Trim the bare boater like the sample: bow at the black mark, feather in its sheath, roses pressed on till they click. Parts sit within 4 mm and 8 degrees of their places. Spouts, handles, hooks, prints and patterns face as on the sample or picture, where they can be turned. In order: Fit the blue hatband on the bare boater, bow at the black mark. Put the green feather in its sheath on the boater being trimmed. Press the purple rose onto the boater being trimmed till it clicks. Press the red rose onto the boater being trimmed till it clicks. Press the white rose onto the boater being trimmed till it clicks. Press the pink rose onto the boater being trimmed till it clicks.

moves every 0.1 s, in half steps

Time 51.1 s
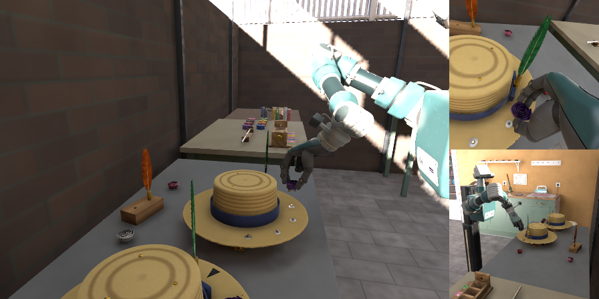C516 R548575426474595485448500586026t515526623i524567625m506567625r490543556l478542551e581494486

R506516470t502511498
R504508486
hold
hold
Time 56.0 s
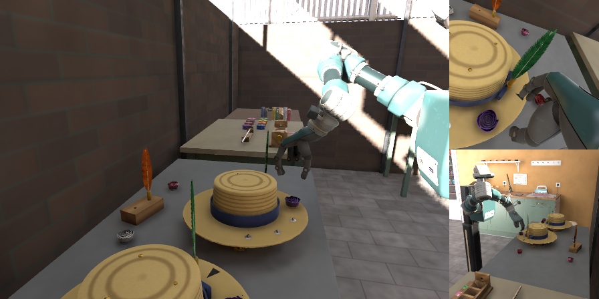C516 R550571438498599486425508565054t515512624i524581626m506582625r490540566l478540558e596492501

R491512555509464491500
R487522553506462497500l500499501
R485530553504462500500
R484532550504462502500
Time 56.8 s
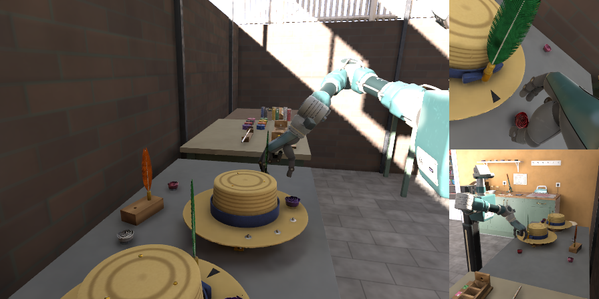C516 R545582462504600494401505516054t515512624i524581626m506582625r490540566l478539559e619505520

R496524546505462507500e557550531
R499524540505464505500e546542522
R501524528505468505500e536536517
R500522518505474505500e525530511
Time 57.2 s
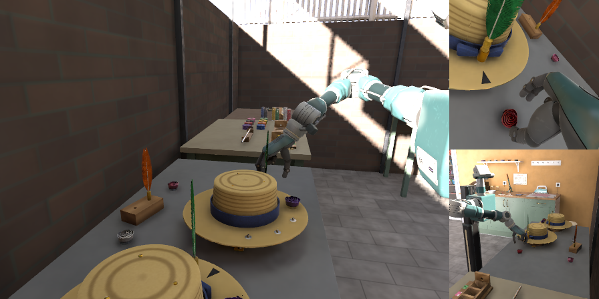C516 R544587471502600498400501490054t515512624i524581626m506582625r490540566l478539559e628514525

R501516508504482502500e513520506
R500510500502490500500e504510502
R500504496502494500500
hold
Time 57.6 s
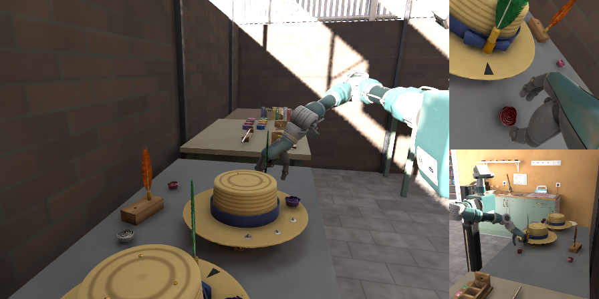C516 R544590472501600500402501481054t515512624i524581626m506582625r490540566l478539559e629517526

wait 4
R502498498
hold
hold
hold
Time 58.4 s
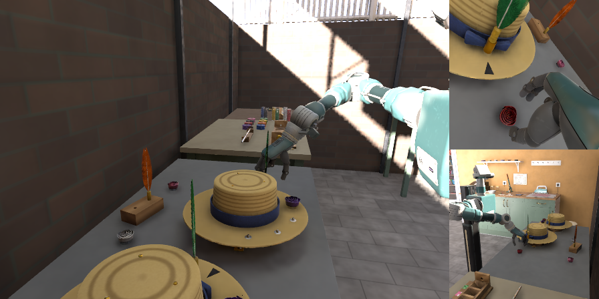C516 R544590472501600500402501480054t515512624i524581626m506582625r490540566l478539559e630516526

R502510496t500502501i500499500m500499500
R502522496500502500500t500507500i500497499m500497499r500500499l500500499
R502534496t500502500i500499500m500499500r500499500l501500500
R502542496t500506500i500497500m500496500r500500499l501500499
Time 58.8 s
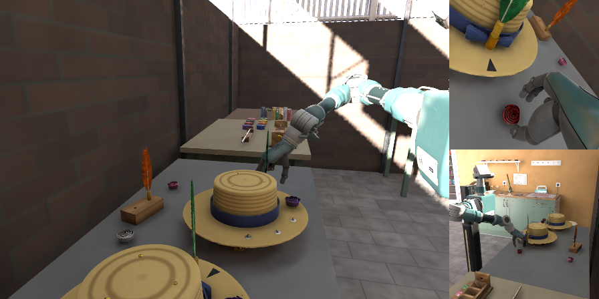C516 R544594472501600500402501481048t515516624i524579625m506580625r490540565l479539559e628518526

R502538496t500499500i500499500m500499500r500500501l500500501
R500528496500500500500
R500520498
R500516498t500502500i500498500m500497500
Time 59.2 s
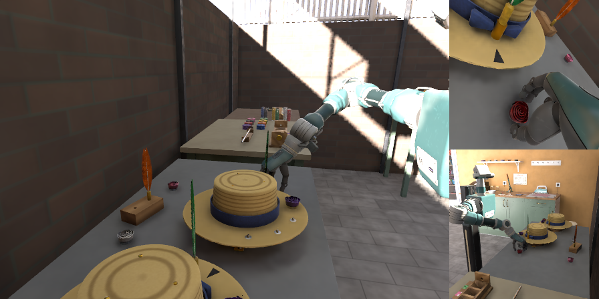C516 R544601472501600500402501481047t515516624i524578625m506578625r490540566l478539560e627522526

R502510498t500509500i500492500m500492500
R500504498t500511500i500489500m500488500
R500502498t500511500i500489500m500488500
Rt500502500i500501500m500500499
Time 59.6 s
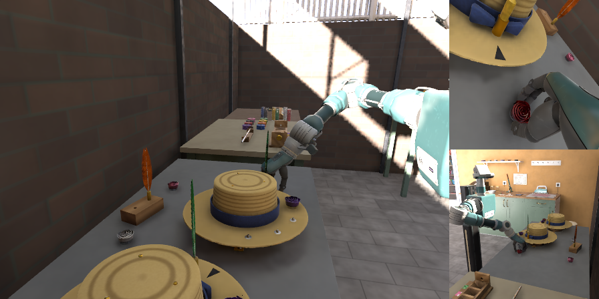C516 R544602472501600500402501481034t515521625i524570626m506570626r490540566l478539560e626522526

Rt501509498i499500499m500500498r500500498l501501498
Rt501514497i499498499m500497498r500500497
R502498496t501513497i499495499m500494499r500500497l501500497
R502486496500504500500t501513497i499492499m500491498r500500497l501500497
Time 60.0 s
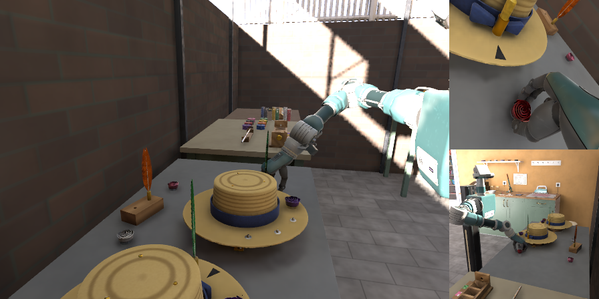C516 R544603472501600500402501481032t516524624i523572625m507572625r490540564l479539558e626522526

R500470498500508500500i499491498r500500497
R500452498500516500500t500513497r500500497l500500498
R501442494500524500500r500500497l500500498e504474499
R504444480500530498500
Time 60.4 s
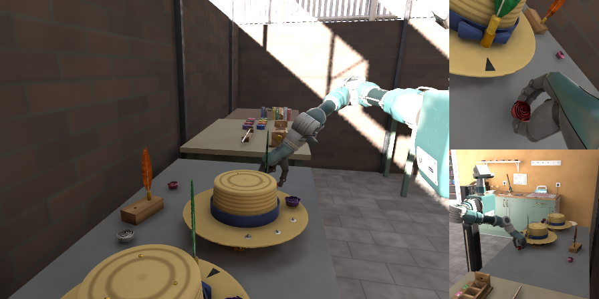C516 R544594472501600499400501493029t515525624i523569625m507569625r490540560l479539554e627519526

R508452467501536494500i500495499m499494498r500501497l500501498
R510460455501538494500
R510462449501538494500
R513466445499538494500t501512497i500494499m500493498r499501498l500501498
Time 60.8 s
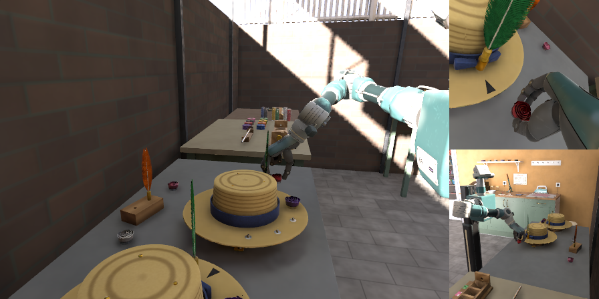C516 R546585463505600499402505520028t515526624i523568625m506569625r490541558l479540552e618513522

R513470443499538494500
R513472441497538494500
R515472441497538492500r500502499l500501500e435462454
R517472442497538492500
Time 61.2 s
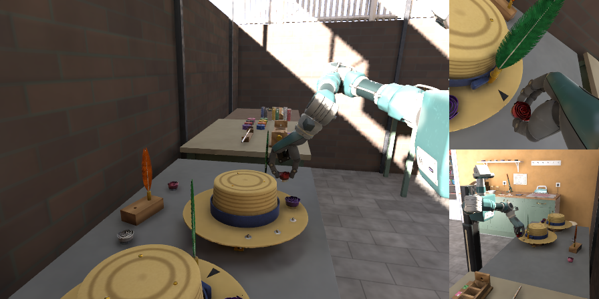C516 R549578452509600495412510546027t515526624i524568625m507568625r490542556l478542551e604506514

R519472440497538494500
R521474440497538496500
R523474440499538496500
R525474443499538496500
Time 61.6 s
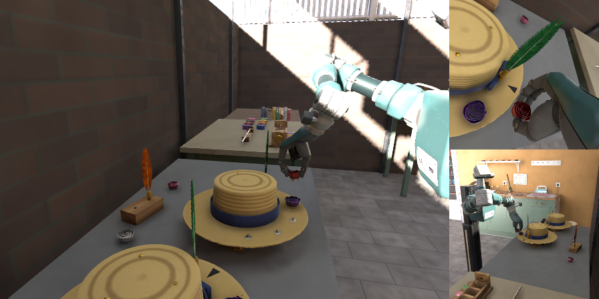C516 R554572440510599491429513569026t515527624i524567625m506568625r490543556l478542551e591500502

R525474443497538496500
R529474443497538496500
R531474441499538496500
R531474441499538496500e471470438
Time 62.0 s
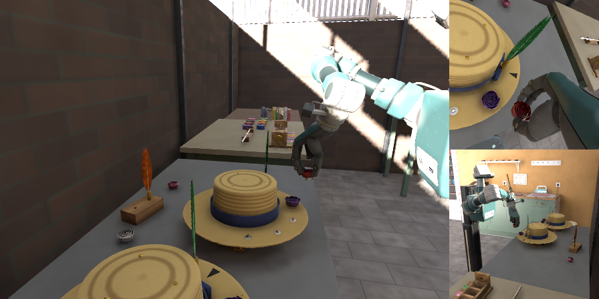C516 R559567428509599487452516586026t515527624i524567625m506568625r490543556l478542551e583495489

R531474443499538496500e486454436
R533474444498538498500e496446435
R533472444498538498500e495458439
R535472444498538498500e493472445
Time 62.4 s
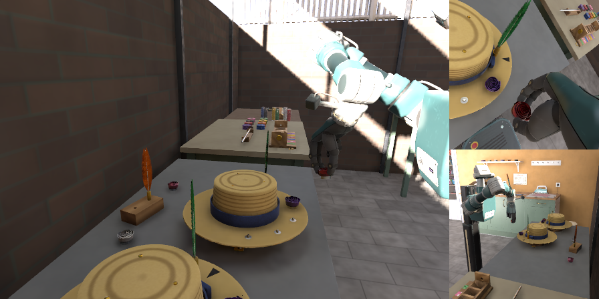C516 R566561416507598484479517596026t515527624i524567625m506568625r490543556l478542551e581485475

R535474444497538496500e492478449
R535476446499538496500
R533476448498536498500
R530480455498530498500
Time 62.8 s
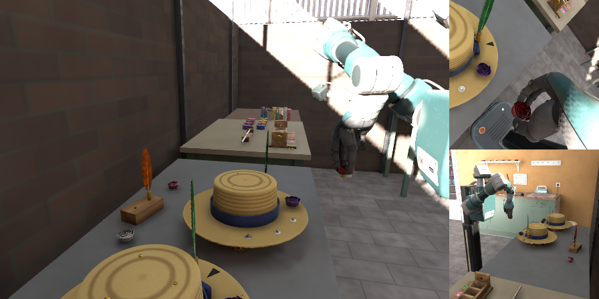C516 R573555404503598481507518598026t515527624i524567625m506568625r490543556l478542551e580480464

R524484465498524498500
R519486474498518500500
R515490480498514500500
R510494487
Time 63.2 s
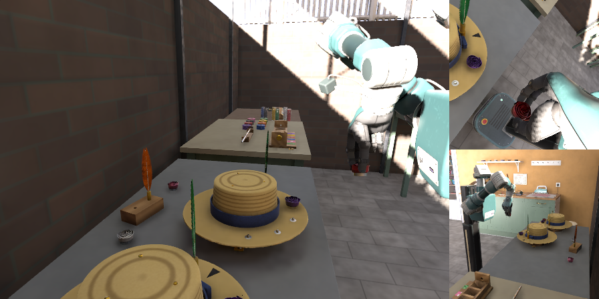C516 R577552398501598480521519596026t515527624i524567625m506568625r490543556l478542551e580477459

hold
hold
hold
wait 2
R500502500
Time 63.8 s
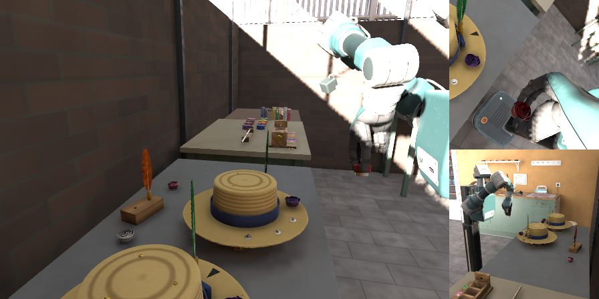C516 R577552398501598480522520596026t515527624i524567625m506568625r490543556l478542551e580477458

hold
hold
hold
B502501500
B509501500
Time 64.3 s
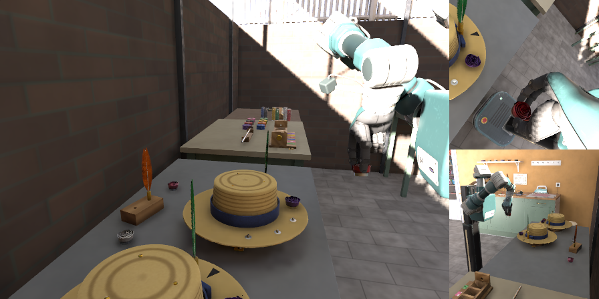C516 R577552398501598480522520596026t515527624i524567625m506568625r490543556l478542551e580478458

B520502500
B531503500
B539505500
B545506500
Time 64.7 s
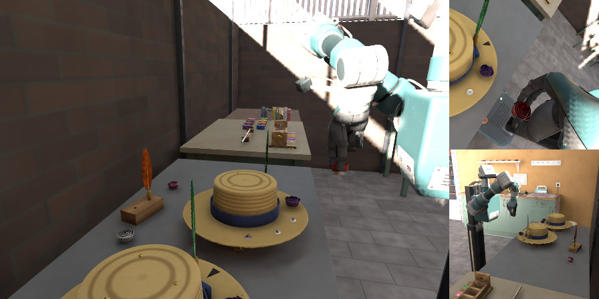C516 R563552401501598480522520596026t515527624i524567625m506568625r490543556l478542551e569478461

R500500498 B549506499
B551506499
B551506500
B549506500
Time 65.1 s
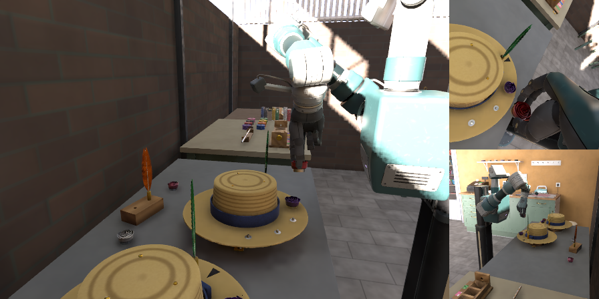C516 R541553406501598480522520596026t515527624i524567625m506568625r490543556l478542551e547478466

B545505500
B538504500
B530503500
B520502500
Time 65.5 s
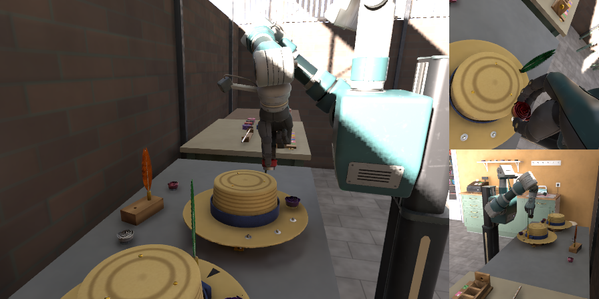C516 R526553409501598480522520596026t515527624i524567625m506568625r490543556l478542551e531477469

B510501500
hold
hold
hold
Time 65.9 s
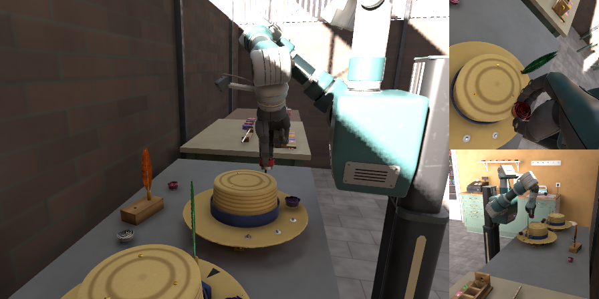C516 R526552409501598480522520596026t515527624i524567625m506568625r490543556l478542551e528477470

hold
hold
hold
hold
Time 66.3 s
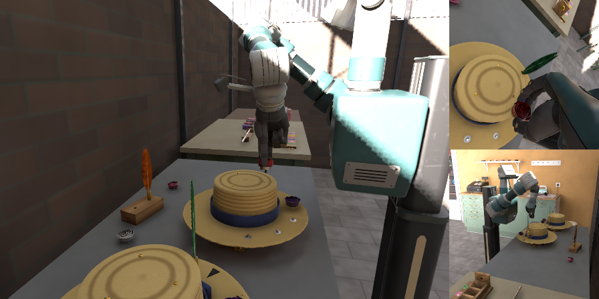C516 R525552410501598480522520596026t515527624i524567625m506568625r490543556l478542551e528478470

hold
R505502493500504500500
R506506483502510498500
R510514471502518498500
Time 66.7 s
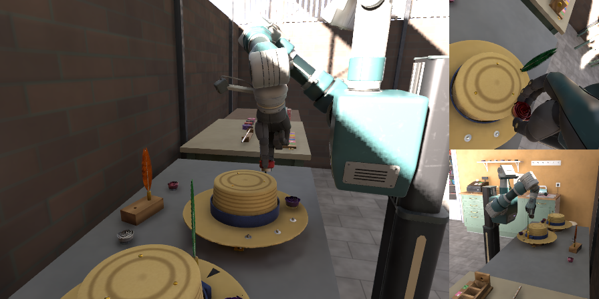C516 R526553408501598481527519595026t515527624i524567625m506568625r490543556l478542551e528478468

R515518462502526496500e480518465
R519522458504532497500e470532464
R521526458505534495500e474532463
R523526462504536497500e477532471
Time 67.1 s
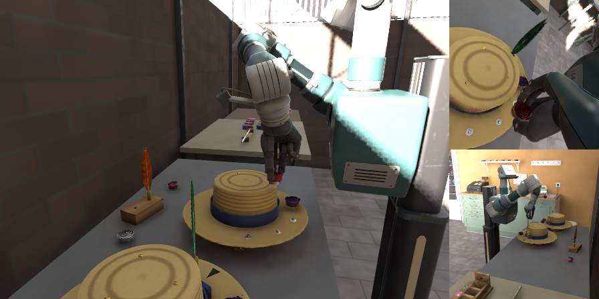C516 R529559399499599484549515586026t515527624i524567625m506568625r490543556l478542551e523482460

R524526471504536497500e474538481
R525526479504536497500e473544493
R524526489504536497500e476546501
R526526501506536497500e478544513
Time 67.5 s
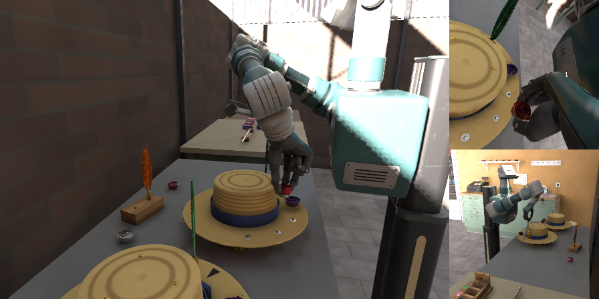C516 R534564396497599489570510570026t515527624i524567625m506568625r490543556l478542551e518491457

R527526513509536495500e479546522
R527526523509536495500e482546534
R528526532508536497500e487546543
R526528533508534497500e488548547
